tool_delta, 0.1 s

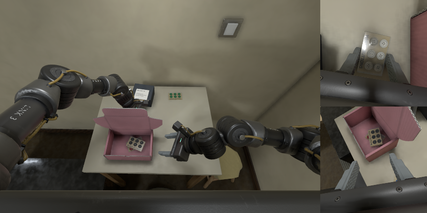R 20 614 225, -64 73 24, 36 0 93, 64. L -108 771 426, 32 94 -11, -31 0 -95, 54. Base. Head 0 56. Camera 787, 0 83 56, 100 0 0

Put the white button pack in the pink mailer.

L501500497500500500496 B500500500 E500500
